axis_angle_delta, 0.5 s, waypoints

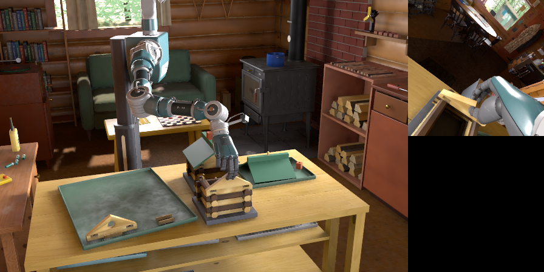R 485 -694 165, -3 -2 -100, 43 -90 1, 9, tips 15 34 124, 24 59 125, 6 58 126, -10 42 56, -22 42 51. Base. Camera 611 -2088 810, -14 93 -34, 99 14 -2

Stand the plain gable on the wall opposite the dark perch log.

position: 0.0 -0.2 0.0; rotation: 0.48 0.49 0.73 0.6; gripper: 1.7; thumb: 0.0 -0.4 0.0; index: 0.0 0.4 0.0; middle: 0.0 0.5 0.0; ring: -0.1 0.0 0.0; little: 0.1 -0.1 0.1
